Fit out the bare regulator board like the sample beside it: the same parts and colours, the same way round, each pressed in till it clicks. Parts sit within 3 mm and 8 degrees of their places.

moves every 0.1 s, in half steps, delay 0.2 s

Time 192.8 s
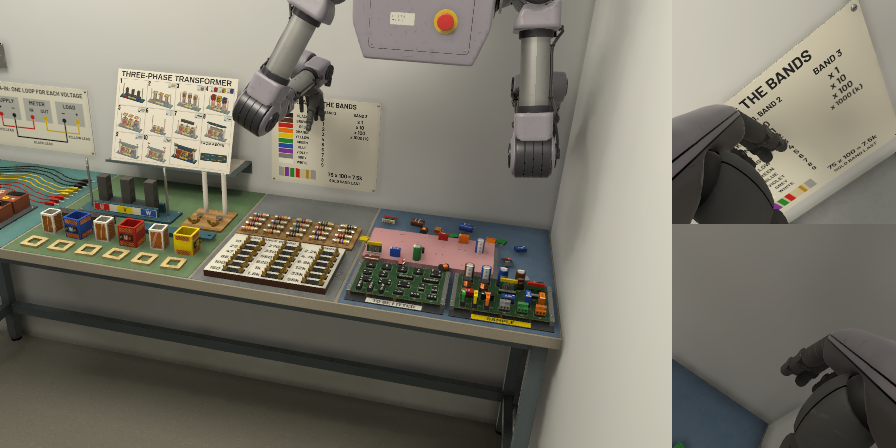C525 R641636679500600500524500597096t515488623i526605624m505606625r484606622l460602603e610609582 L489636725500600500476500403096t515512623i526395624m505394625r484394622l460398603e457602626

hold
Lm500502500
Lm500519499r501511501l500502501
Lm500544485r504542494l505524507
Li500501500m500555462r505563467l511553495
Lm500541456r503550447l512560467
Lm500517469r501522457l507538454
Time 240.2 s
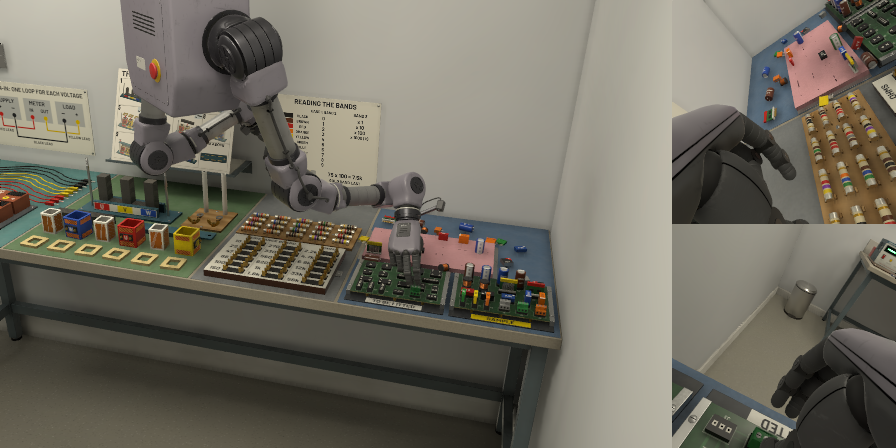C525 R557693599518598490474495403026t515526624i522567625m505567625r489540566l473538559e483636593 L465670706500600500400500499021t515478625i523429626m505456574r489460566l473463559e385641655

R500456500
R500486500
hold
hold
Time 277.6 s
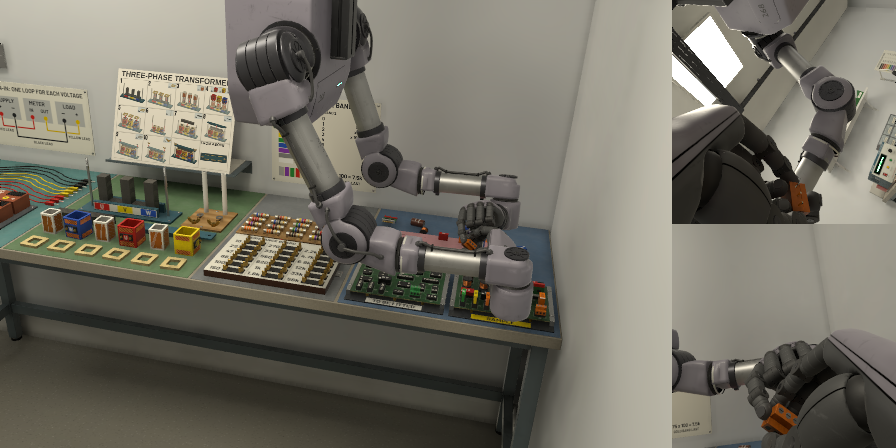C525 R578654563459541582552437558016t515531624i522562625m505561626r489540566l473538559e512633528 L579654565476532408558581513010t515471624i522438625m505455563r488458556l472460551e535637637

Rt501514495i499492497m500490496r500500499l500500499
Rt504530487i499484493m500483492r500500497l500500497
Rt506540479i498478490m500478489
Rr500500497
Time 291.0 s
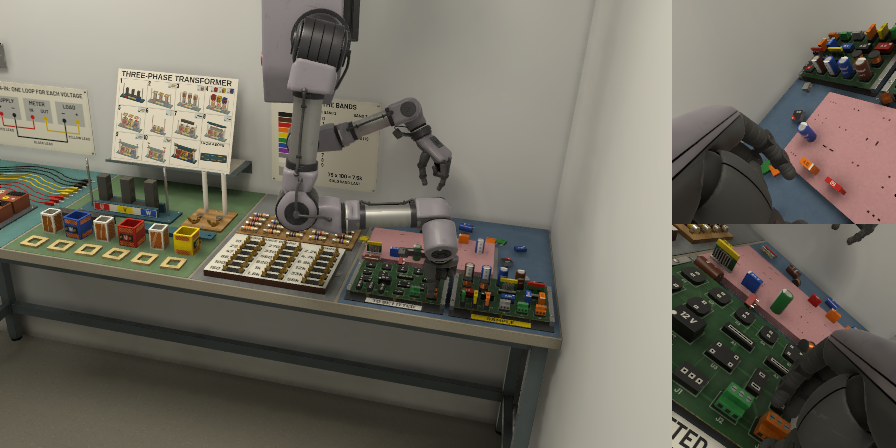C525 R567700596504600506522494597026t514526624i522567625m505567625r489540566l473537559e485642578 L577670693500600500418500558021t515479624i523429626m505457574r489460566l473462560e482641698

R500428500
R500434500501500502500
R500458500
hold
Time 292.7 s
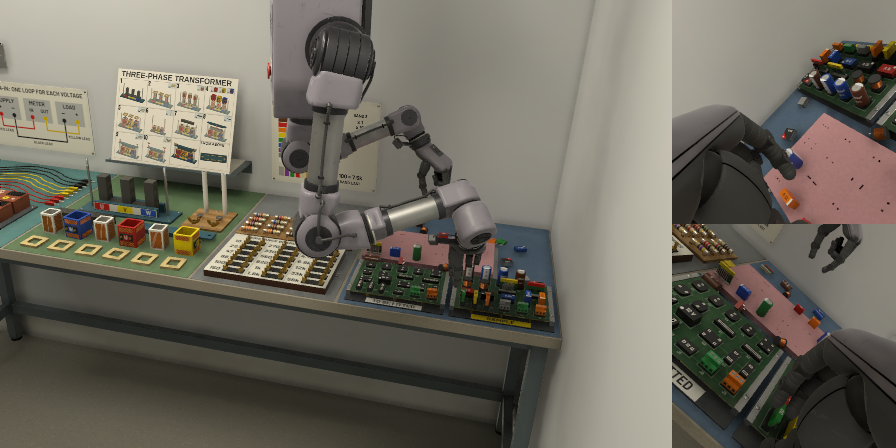C525 R578682574502600506509494599026t514526624i522567625m505567625r489540566l473537559e496641548 L576670672500600500412500547021t515479624i523429626m505457574r489460566l473462560e480641668

B508439534
B508444531
B507452527
B505460523
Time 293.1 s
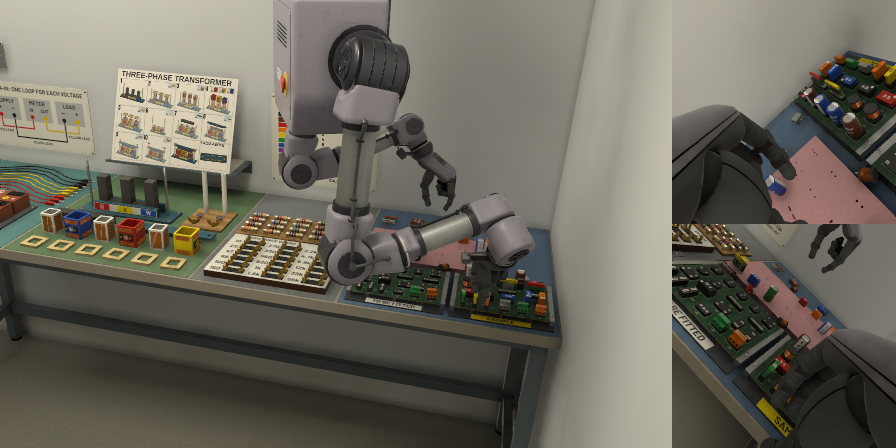C525 R588682557502600506499494600026t514526624i522567625m505567625r489540566l473537559e510641521 L576670654500600500407500537021t515479624i523429626m505457574r489460566l473462560e482641640

B504470518
B502482510
B501492504
hold
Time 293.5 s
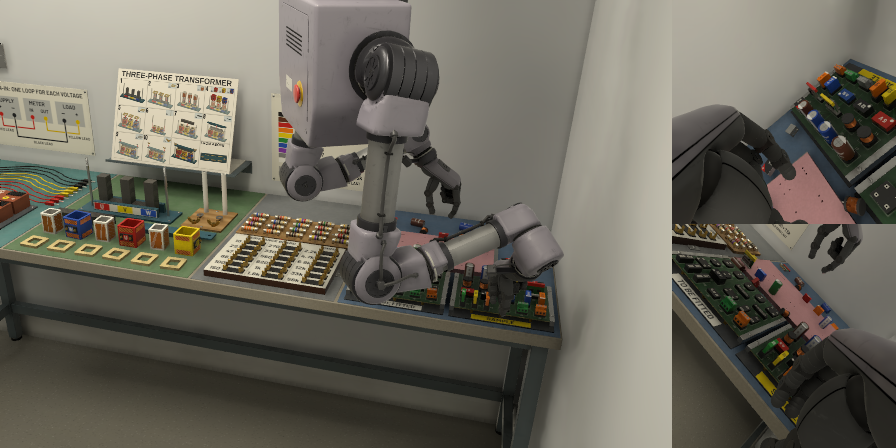C525 R596682547501600506492494600026t514526624i522567625m505567625r489540566l473537559e521641506 L577670643500600500405500531021t515479624i523429626m505457574r489460566l473462560e484641622

hold
hold
hold
L529520524510498493500
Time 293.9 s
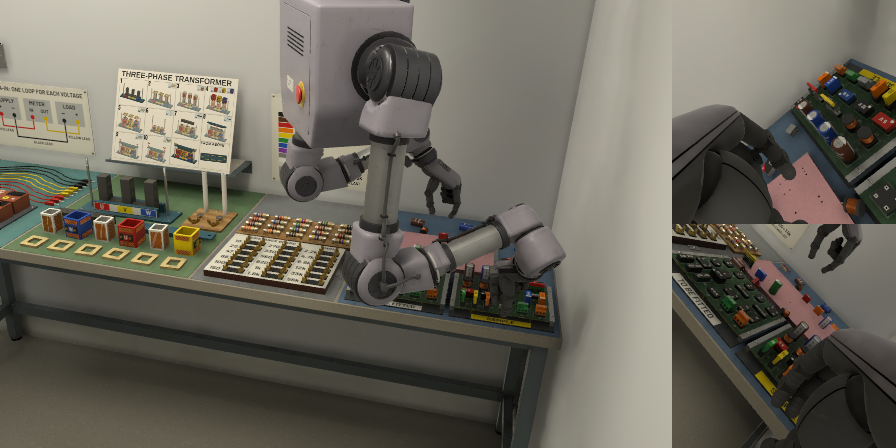C525 R596682548501600507492493599026t514526624i522567625m505567625r489540566l473537559e523641504 L577670643500600500405500531021t515479624i523429626m505457574r489460566l473462560e485641620

L556538552519498485500
L570546563527498481500
L570546563527498481500
L568546559527498481500
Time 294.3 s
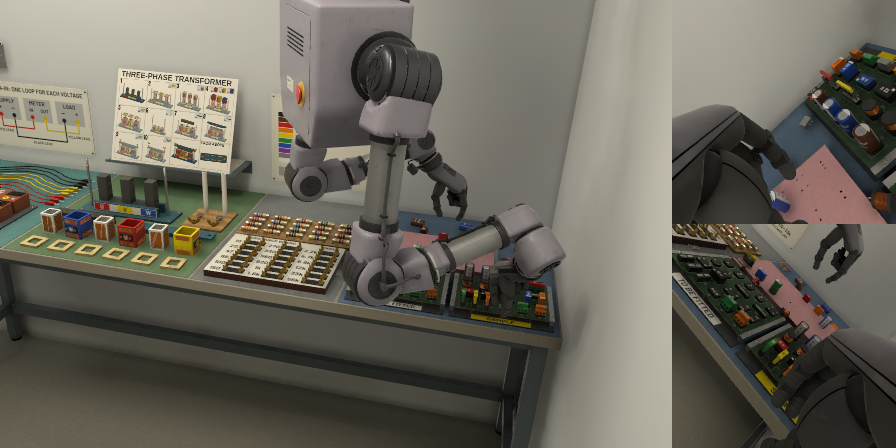C525 R596682548501600507492494599026t514526624i522567625m505567625r489540566l473537559e523641504 L585675651507599509405504530021t515479624i523429626m505457574r489460566l473462560e487642621

L570546563527498481500
L570548563527498481500
L570548563528496479500
L567546562528496479500
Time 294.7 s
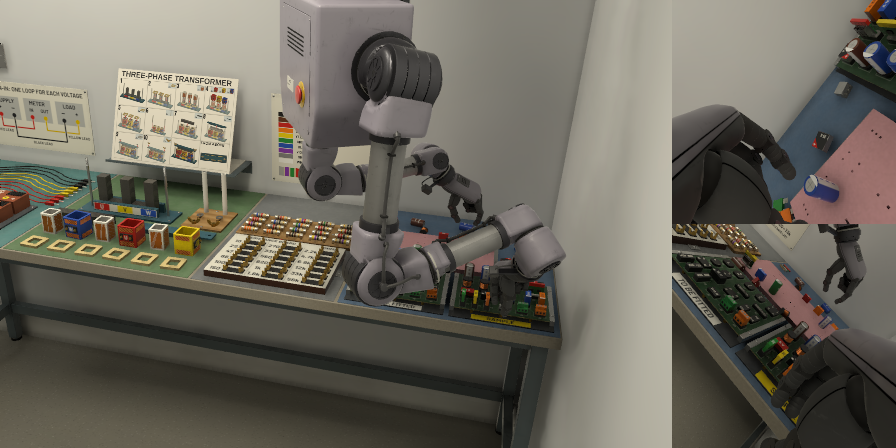C525 R596682547501600507492494599026t514526624i522567625m505567625r489540566l473537559e523641504 L601685664519594527405511530021t515479624i523429626m505457574r489460566l473462560e496642624

L567548562529498481500
L567546562527498481500
L566544558525498482500
L541528537517498488500
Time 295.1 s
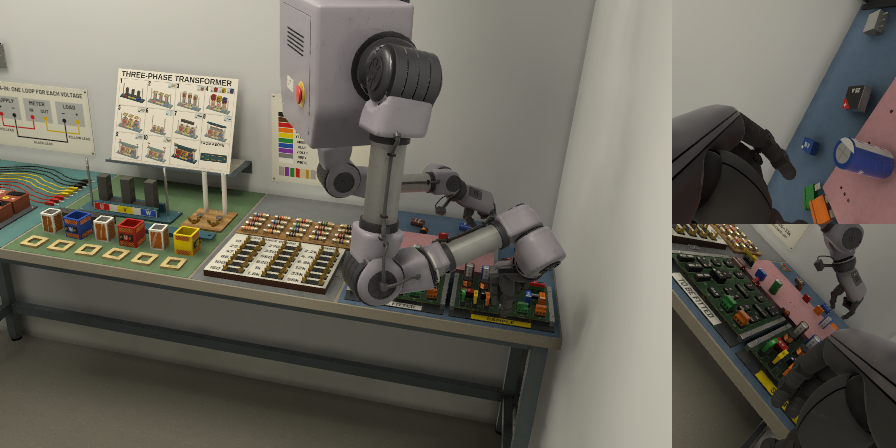C525 R596682547501600507492494599026t514526624i522567625m505567625r489540566l473537559e523641504 L616695678531584544407518531021t515479624i523429626m505457574r489460566l473462560e507641628

L515510513
hold
hold
L497524499499500503500
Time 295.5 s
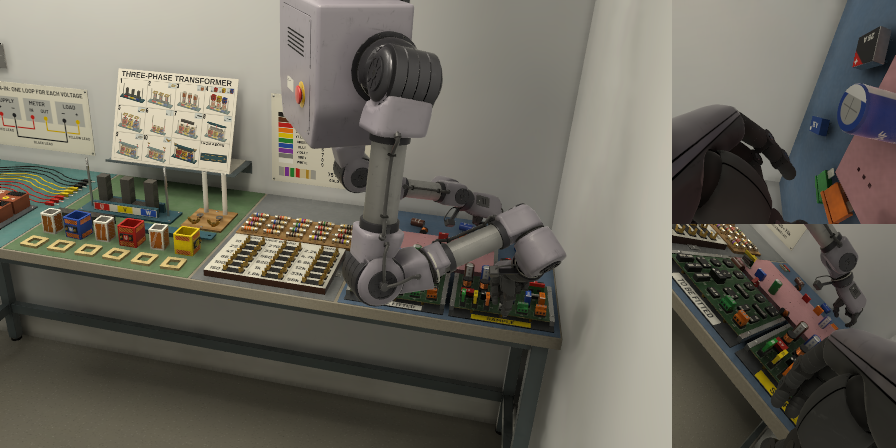C525 R596682547501600507492493599026t514526624i522567625m505567625r489540566l473537559e523641504 L623700684536577552408522532021t515479624i523429626m505457574r489460566l473462560e518639632

L497546497498500505500
L500544500
L502530504
L502514505
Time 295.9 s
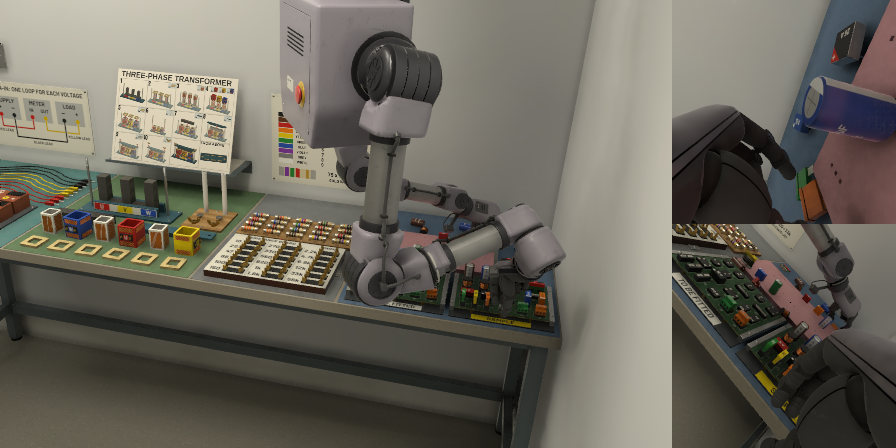C525 R596682547501600507492494599026t514526624i522567625m505567625r489540566l473537559e523641504 L623706684535578552407520532021t515479624i523429626m505457574r489460566l473462560e519639632

L501504502
hold
Lt501499500i500502500
Lt501496500i499505500
hold
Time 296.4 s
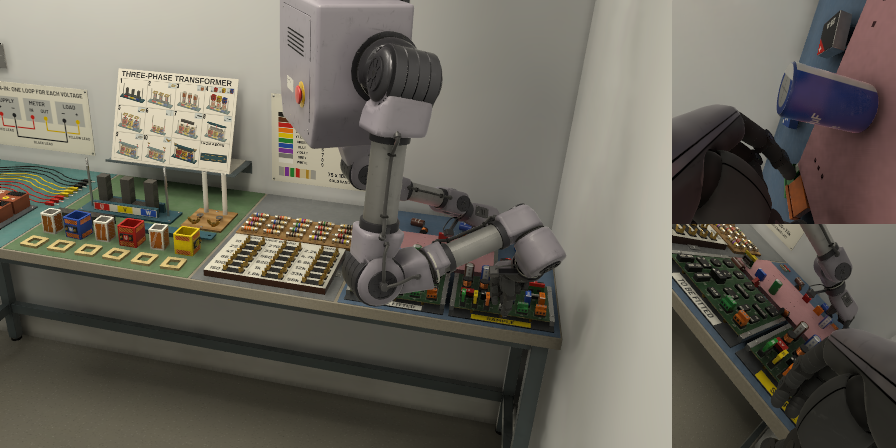C525 R596682547501600507492493599026t514526624i522567625m505567625r489540566l473537559e523641504 L623709685535578552407520532021t514478624i523429626m505457574r489460566l473462560e522638633

Lt501496500i499505500
Lt501496500i499505500
Li499505500
Lt501498500i500503499
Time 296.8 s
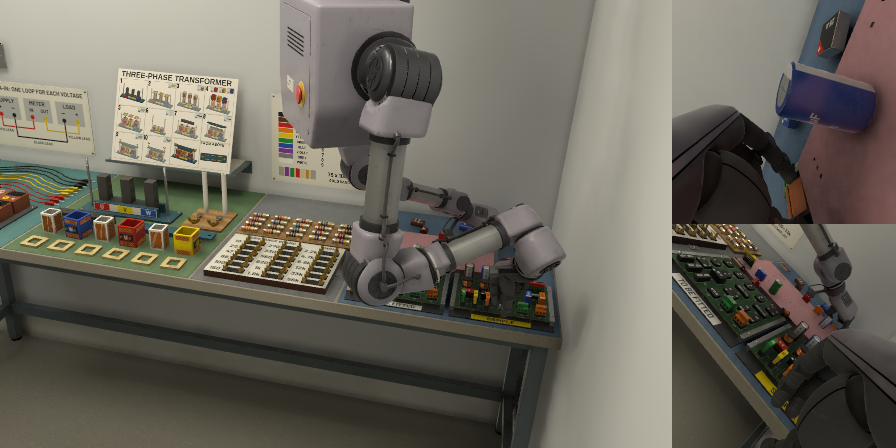C525 R596682548501600507492493599026t514526624i522567625m505567625r489540566l473537559e523641504 L623709684534578552407520532016t514475624i522433626m505457574r489460566l473462560e522638633

Lt501493498i499507497m500500498r500500499l500500499
Lt502491498i500509497m500500497r500500497l500500497
Lt502495499i500505499m500500497
Lm500500497r500500497
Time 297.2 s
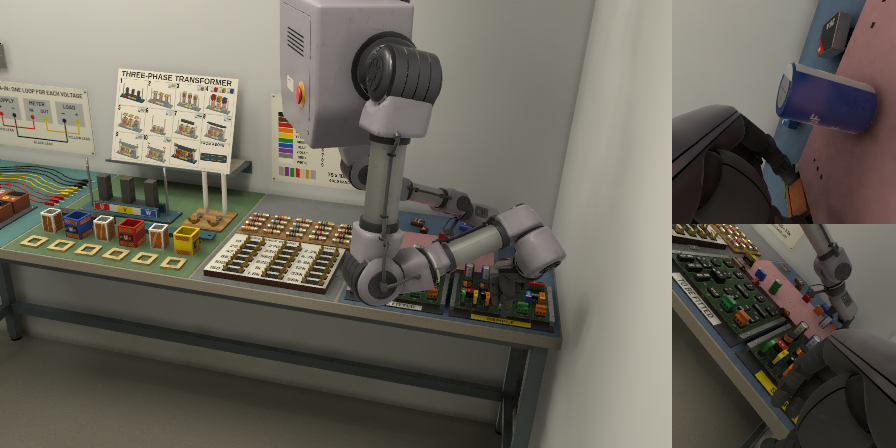C525 R596682547501600507492493599026t514526624i522567625m505567625r489540566l473537559e523641504 L623709684534578552407520532013t514475624i522436625m505457574r489460565l473462559e522638633

Lm500500497r500500497l500500498
Lm500500497l500500498
R500498500t501502500i500499500m500499500 L500498500
R502490505507502501500t501503500 L499480498t501495499m500499498r500499498l500499498
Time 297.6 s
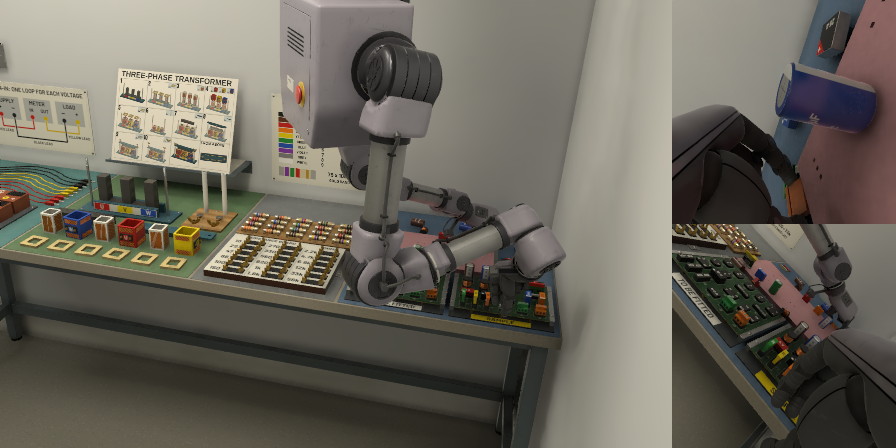C525 R596682548501600507492493599026t514526624i522567625m505567625r489540566l473537559e523641504 L623709684534578552407520532013t514474624i522436626m505457569r489460561l473462556e522638633

R507480510513504501500t501513497i500494499m500495499r500500498l500500499 L497458497
R509476511516504502500t500501500i500498500m500498500r500500501l500500501 L498430496
R508474514516504502500t500508498i500496499m500496499r500500499l500500499 L498412496497500499500
R508474514514504502500t500495502i500501501m500501501r500500501l500500501 L501428488488498499500
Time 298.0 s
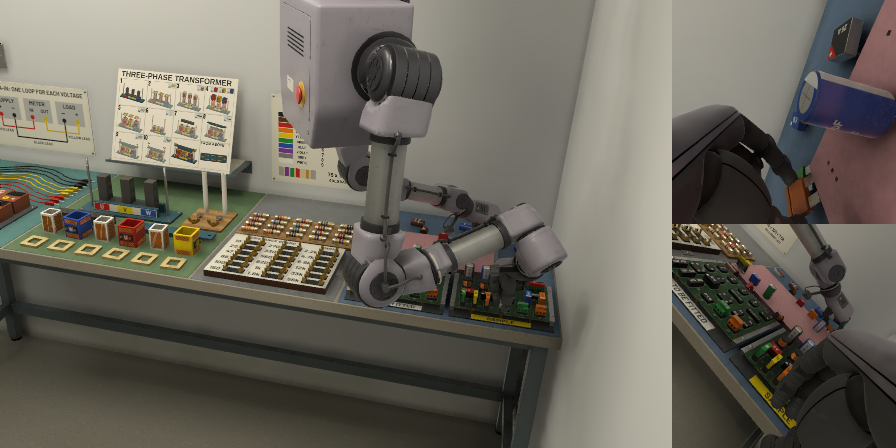C525 R597680549501599511494489599019t515531624i522565625m505565625r489540565l473537559e523641502 L623705684535578552407520532014t514474624i522436626m505456567r488459559l473461554e519639632

R508476514514504502500t500496501 L501458478478496499500t501493499i500507498m500500499r500499499l500499499
R510478513516504502500 L501486467468492497500t501495499i500506498m500500498
R508478512516504502500 L501504462463492497500i500505498m500500499
R506476513516504502500 L502512460463492497500
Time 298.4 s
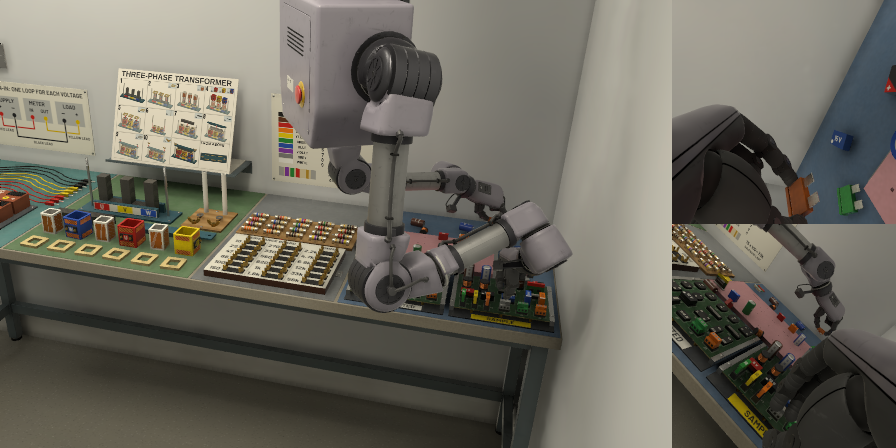C525 R599674552500598522497478597017t515532624i522564626m505564625r489540566l473537559e526640497 L623690681534582545407523528014t514474624i522436626m505456566r488458558l473461553e514640631

R508476514516504502500 L502510460464492498500i500504499r500500501
R510478513516504502500 L501508458462492499500m500500501l500501501
R508478512516506502500 L503504457462492499500
R508478512516506502500 L503502457464492498500
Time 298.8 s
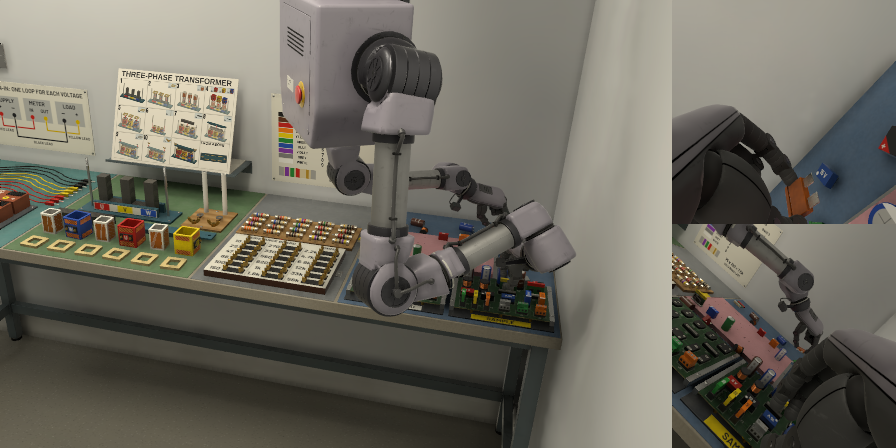C525 R600669555500594533500467594020t515529624i522564626m505564625r489540566l473537560e527639492 L623692672533591524406530515014t514474624i522436625m505456565r488458558l472460553e514640630

R508478512516504502500 L503502457464494498500
R508480514516504502500 L503500457462494499500
R508480514516504502500 L503498457462494499500
R508480514516504502500 L502496455462492499500
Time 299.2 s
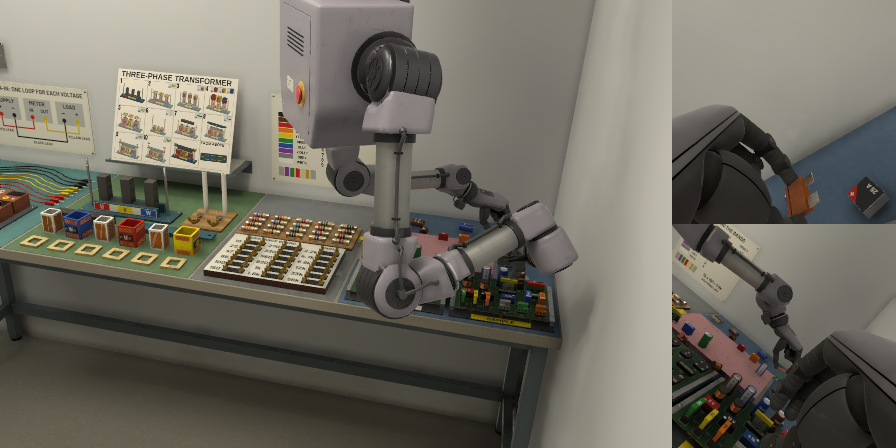C525 R602664558500590544504456590020t515529624i522564626m505564625r489540566l473537560e529638488 L623693661533594500406533501014t514474624i522435625m505456566r488458559l473461553e513641628

R508480512516504502500 L501496453463494501500
R508482512516504502500 L502494455463494501500
R508482514514504502500 L501492458463494501500
R508482514514504502500 L503490457463494501500
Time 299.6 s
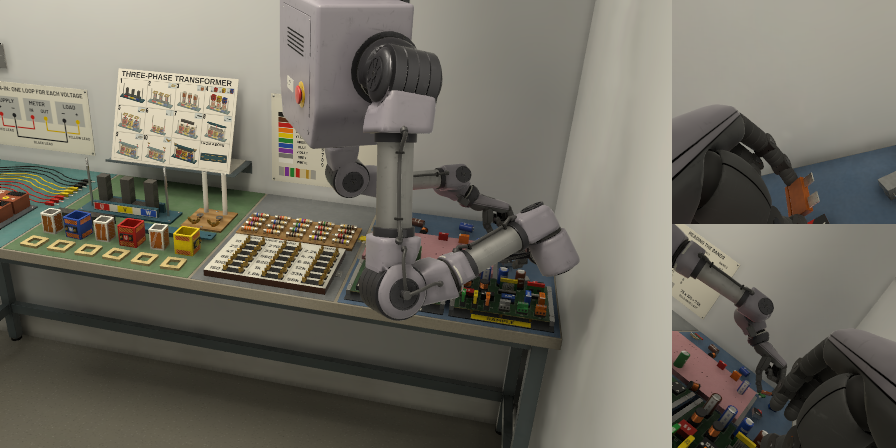C525 R604659562501584554507446584020t515529624i522564626m505565625r489540566l473537560e530638486 L623692651534591476406531487014t514474624i522435625m505456566r488458559l473461553e513641627

R508482514516504502500 L503488457461496502500
R508484514516504502500 L503486457461496502500
R508484514516504502500 L504484459463496501500
R508484514516506502500 L503482457461496502500
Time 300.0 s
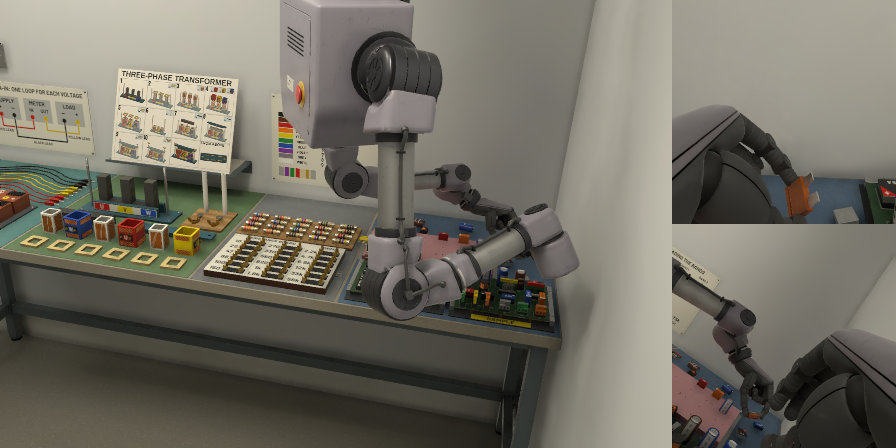C525 R606655565501577563510437577020t515529624i522564626m505565625r489540566l473537560e531637485 L624689640534582453406524475014t514474624i522435625m505456566r488458559l473461553e512641626

R508484512516506502500 L503482457461496502500
R507486515516504502500 L502482460462496504500
R508488512513504501500 L502482464467498504500
R506492508509502500500 L502486479478500501500
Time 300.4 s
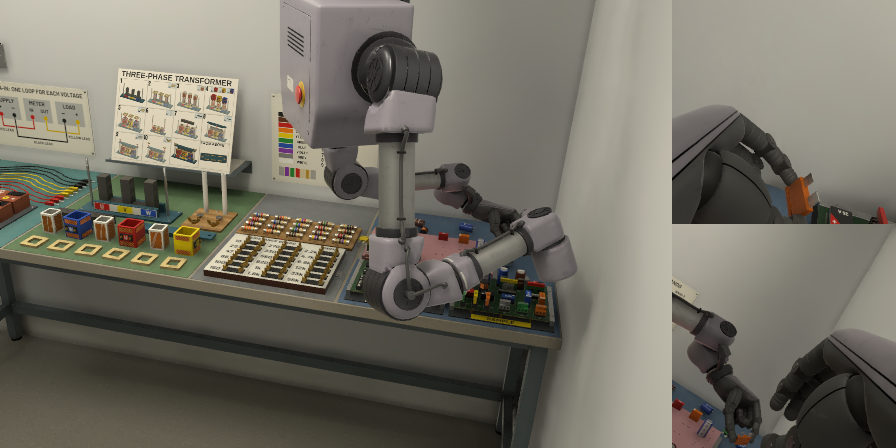C525 R608651568503569572514428568020t515529624i522564626m505565625r489540566l473537560e531637485 L624685630534566433407514466014t514474624i522435625m505456566r488458559l473461553e512641624

L499496494491500500500
L500500500
L500500500
hold
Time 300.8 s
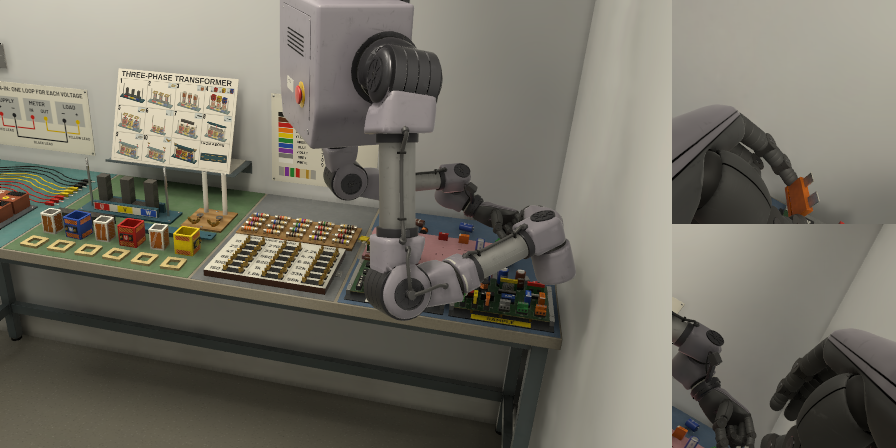C525 R609649570504564577515424563020t515529624i522564626m505565625r489540566l473537560e532638486 L625682625534554423407507463014t514474624i522435625m505456566r488458559l473461553e512641624

hold
R498500501
R497500503
Lt500496499
hold
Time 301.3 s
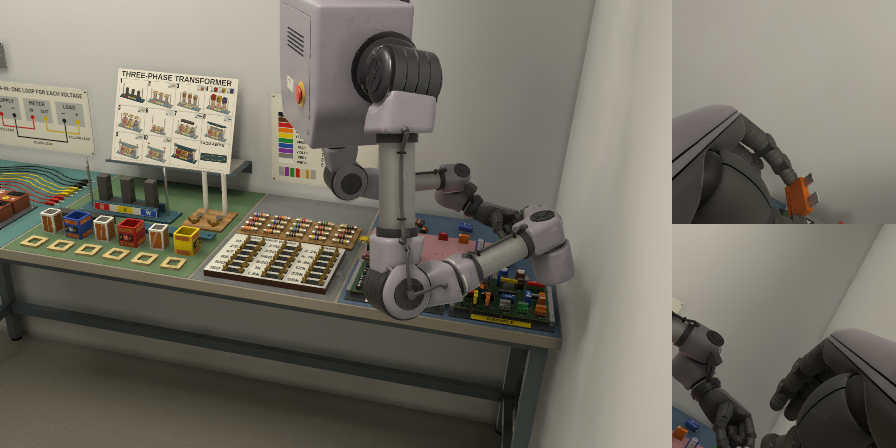C525 R609649570504564577515424563020t515529624i522564626m505565625r489540566l473537560e532638486 L625682625534554423407507463014t514474624i522435625m505456566r488458559l473461553e512641624

hold
R504494505505502502500 L500490485486500502500
R507490510512504501500 L501480469469498503500
R508488514516504502500 L502476464462498504500
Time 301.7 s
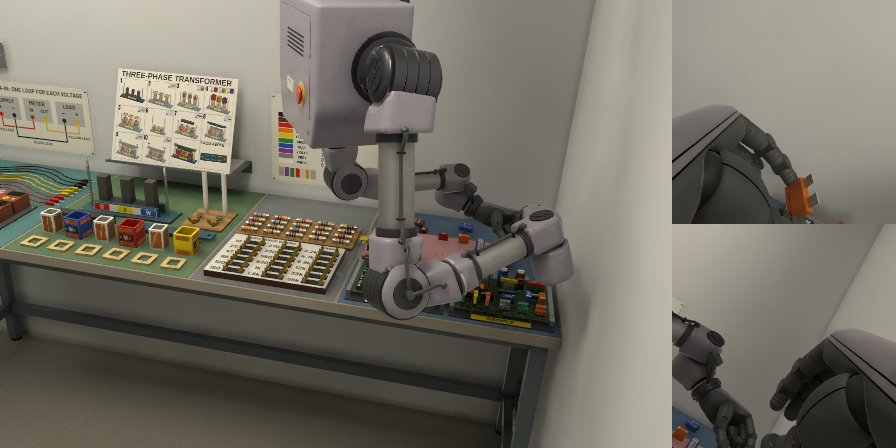C525 R608649571504564577515424563020t515529624i522564626m505565625r489540566l473537560e531638487 L625682625534554423407507463014t513474624i522436625m505456566r488458559l473461553e512641624

R508488514516504502500 L502476464462500504500
R508488514516504502500 L501474467462500504500
R508488514516504502500 L501472467462500504500
R508490514516504502500 L500472470463500506500
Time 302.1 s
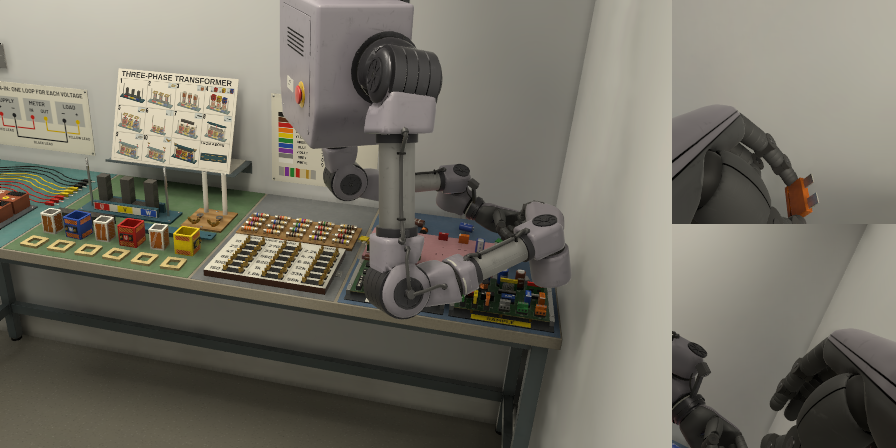C525 R610646574506555583518417553020t515529624i522564626m505565625r489540566l473537560e532638489 L625676617533532411407493463014t513474624i522436625m505456566r488458559l473461553e511641622

R508490514516504502500 L500472471463502506500
R507492515514504502500 L501472473462502504500
R507492515514504502500 L500470476462502504500t501495499i500505499
R507492515516506502500 L498470477462504504500
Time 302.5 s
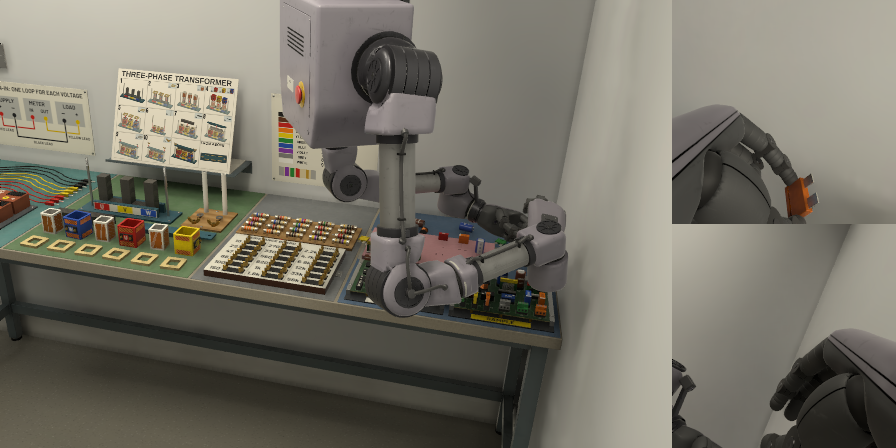C525 R612644577508545589520412543020t515529624i522564626m505565625r489540566l473537560e533639491 L625669610532507406408479467014t513474624i522436625m505456566r488458559l473461553e511641621

R508492514516506502500 L496470477462504504500
R508494514513504501500 L498470481465504505500
R507494516513504501500 L498470481465506505500
R507494516516504502500 L499468483462506504500
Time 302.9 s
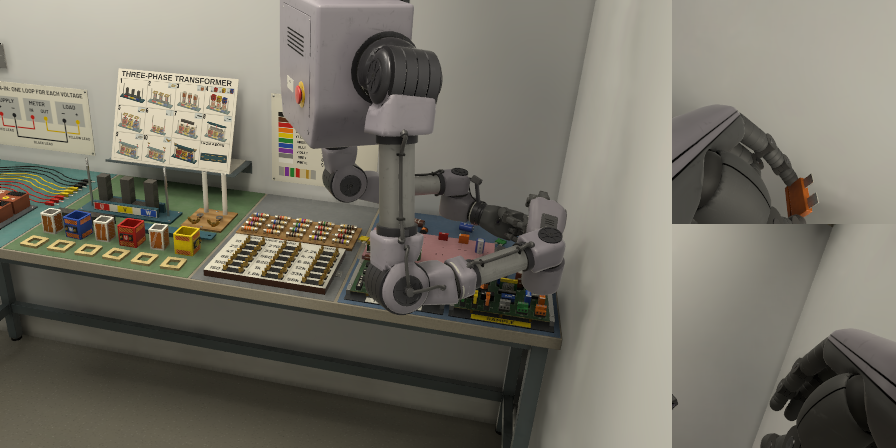C525 R614642580511534593523408531020t515529624i522564626m505565625r489540566l473537560e532640495 L624661605530481407408468477014t513474624i522436626m505456566r488458559l473461553e511641620

R507494515516504502500 L498468486462506504500
R508494514514504502500 L497470488464506503500
R508494514514504502500 L495468489464508503500
R507494515516504502500 L494468492462508504500
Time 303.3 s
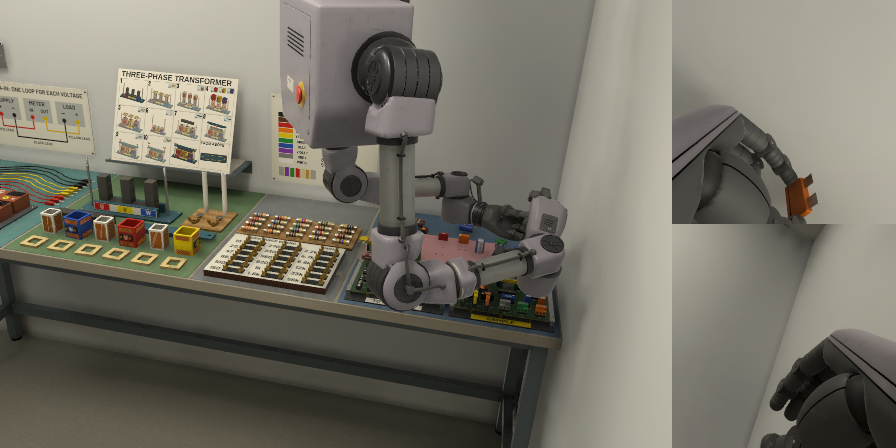C525 R615640583513525596524405521020t515529624i522564626m505565625r489540566l473537560e533641500 L624654602528461412409461489014t513474624i522436626m505456566r488458559l473461553e511641619

R507496515516504502500 L495470494464508503500
R507496515516504502500 L495472494464510503500
R507494516516504502500 L494470496463510501500
R507496516514504502500 L494470501465510500500
